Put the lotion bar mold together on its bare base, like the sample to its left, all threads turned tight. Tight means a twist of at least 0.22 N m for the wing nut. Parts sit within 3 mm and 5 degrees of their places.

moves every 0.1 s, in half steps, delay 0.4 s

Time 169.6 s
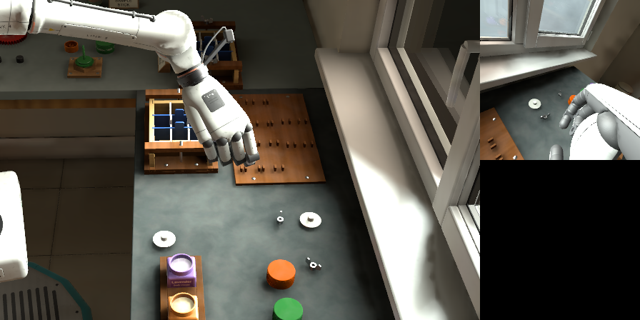C541 R515752542517598514558501418015t524540655i524592657m509562605r486557594l469556585e381670533

R542510468493478504500t501506498i501496498m500500498r500500498l500500498
R539520471493480504500t501503500i500501500m500501500r499500500l500499500
R536526474493480504500i500501500r499500500
R531536479492480503500t500500501m500500502r500500501l500500501
R525542482493482502500
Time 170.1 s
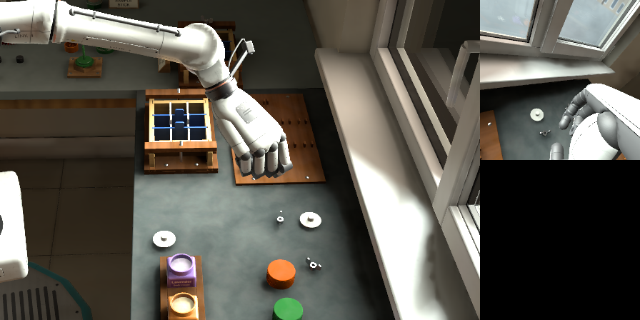C541 R527754532508599510574501433011t524542654i525588656m509561604r486557593l470556584e392673532

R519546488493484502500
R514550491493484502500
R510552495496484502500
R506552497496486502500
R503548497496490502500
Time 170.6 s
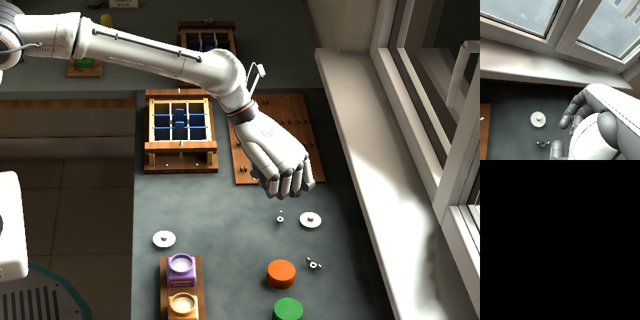C541 R534764527502600505584500445012t524543654i525590656m509562606r486557594l469556585e402677531

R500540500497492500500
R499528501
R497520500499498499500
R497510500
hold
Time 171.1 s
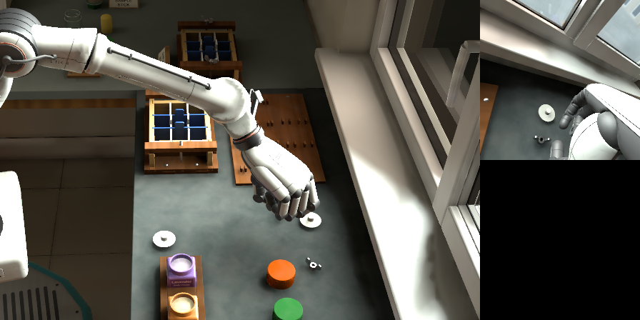C541 R536778526500600500590500456012t524543654i525590656m509562606r486557594l469556585e407680531

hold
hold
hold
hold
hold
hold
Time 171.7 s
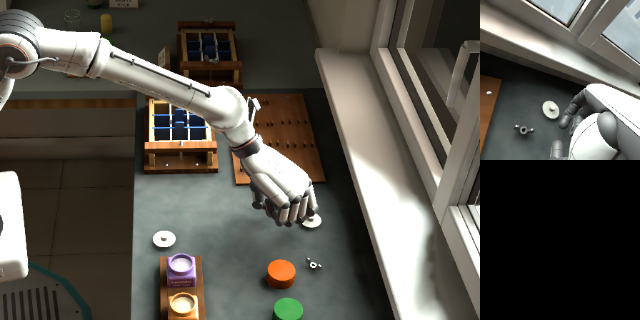C541 R536780526500600500590500457012t524543654i525590656m509562606r486557594l469556585e407680531

hold
R500488508500496500500
R501478520500492500500
R505478535500480500500
R507488548500470500500
R507498554500466500500
R507504551501466499500
R505514538501474499500
R502518524501482499500
R500512511
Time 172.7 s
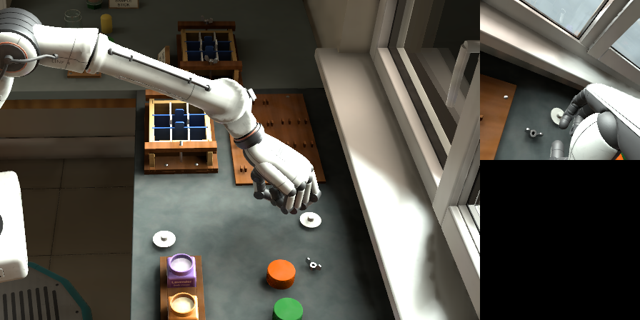C541 R538777535500600499596500473012t524543654i525590656m509562606r486557594l469556585e407680532

R500502503503498500500
hold
hold
R499500499
R497506497500502500500
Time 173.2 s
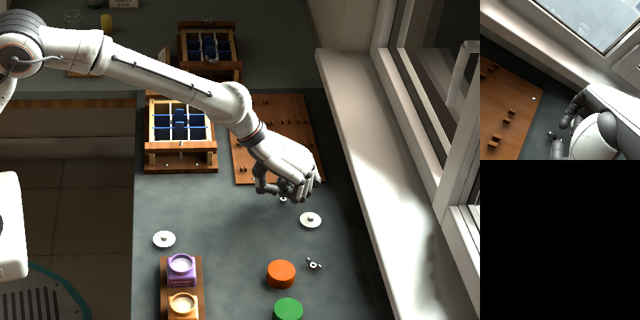C541 R539780543500600499600500491012t524543654i525590656m509562606r486557594l469556585e408681532

R497514497
R497516500500502500500
R497516500
R497512500
R499510499
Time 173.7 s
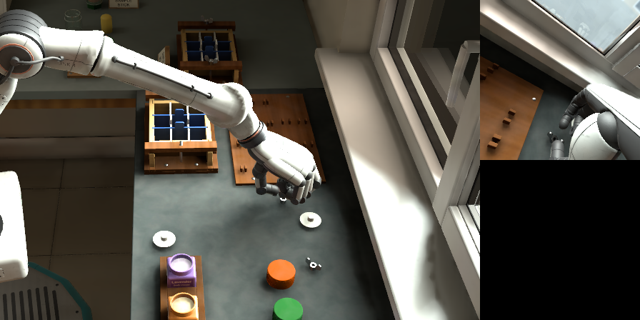C541 R539781543500600500599500490012t524543654i525590656m509562606r486557594l469556585e409681532

R500506500
R500504500
R497502500
R497502500
Ri499500501
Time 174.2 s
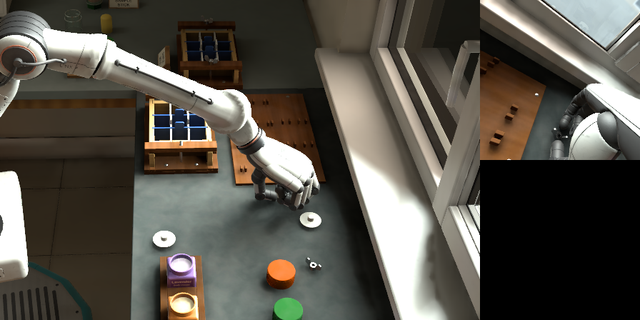C541 R539786543500600500599500489012t524543654i525590656m509562606r486557594l469556585e410682533

hold
Ri499501501
hold
Rt500503500i500498501
Rt500505500i500496501
hold
Rt500503500i501495500
Rt500502500i501495500
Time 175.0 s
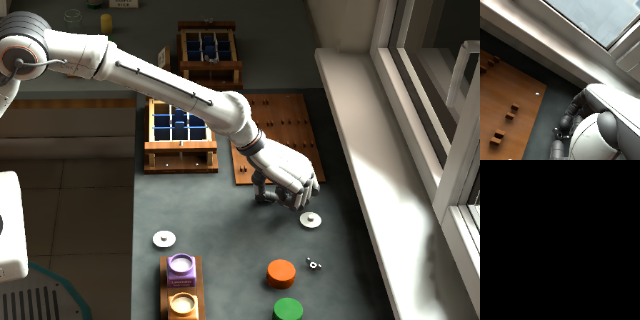C541 R539786543500600500599500489011t524543654i525590656m509562605r486557594l469556585e410682533

Rt500502500
Rt500503500i500496501
Rt500503500i500499501
Rt500500499i500499500m500500499
R497504500t500502498i500497498m500500496r500501496l501501497
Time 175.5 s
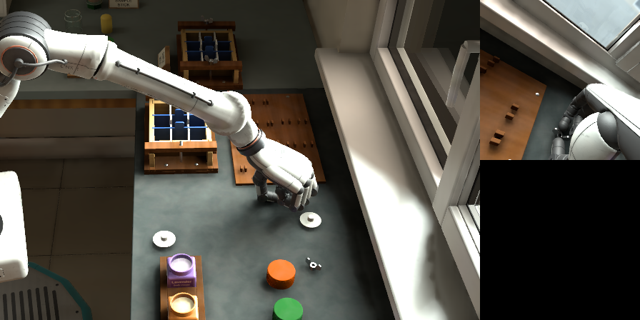C541 R539786543500600500599500489002t525549655i526583656m509561605r486557594l469556585e410682533

Rm500499495r500500496l501501496
Rt500504499i500496499m500500495r500500496
R499502499t501504499m500500495r500500496l501501496
Rm500500495r500500496
Rm500500496r500501496l501501497
